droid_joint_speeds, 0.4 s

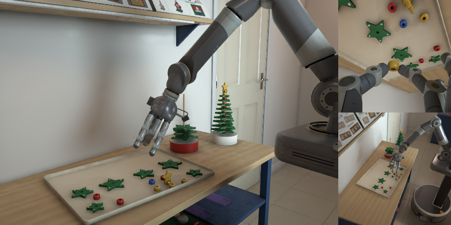R joints -18 26 16 114 7 17 -127, 555 362 174, 29 38 -88, -80 61 0, 17, tips 0 -24 176, 30 95 176, 0 16 178, -30 96 176. Torso joints 729. Base. Camera -318 916 482, 78 -59 -20, -60 -80 -1

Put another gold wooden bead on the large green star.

[0.14, -0.23, -0.19, -0.03, -0.06, 0.24, 0.14, 0.99, 0.000, -0.005, 0.003, 0.000, -0.003, 0.000, 0.000, 0.010, 0.005, 0.000, -0.002, 0.001, 0.000, 0.000, 0.000, 0.000]
